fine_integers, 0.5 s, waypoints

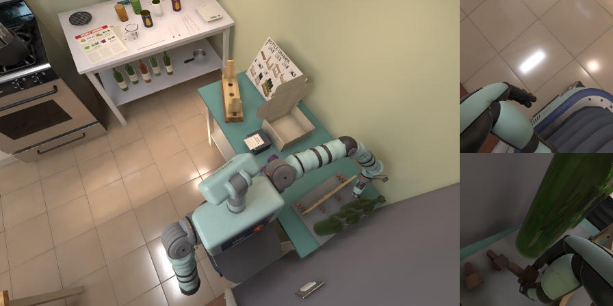R -181 -673 877, -20 -24 -95, -30 94 -17, 9, tips 13 23 104, 13 54 105, 6 37 55. L 32 268 468, 15 -77 -62, -1 -63 78, 81, tips 13 10 103, 18 -89 104, 3 -90 105. Base. Camera -92 134 2036, 36 -25 -90, -49 -87 4
-18128,-67311,87696,4116,-28602,3082,948,1254,2313,10430,1269,5372,10533,581,3671,5469,3183,26762,46844,22424,657,1729,8060,1282,1030,10333,1780,-8902,10426,346,-8951,10525,0,0,0

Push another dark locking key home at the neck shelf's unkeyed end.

-18196,-68157,89580,4116,-28604,3053,0,1325,3078,10274,1442,4565,10309,578,3720,5363,3190,26759,46828,22424,659,1726,8060,1268,1024,10334,1784,-8896,10429,340,-8944,10527,-21,-8,1
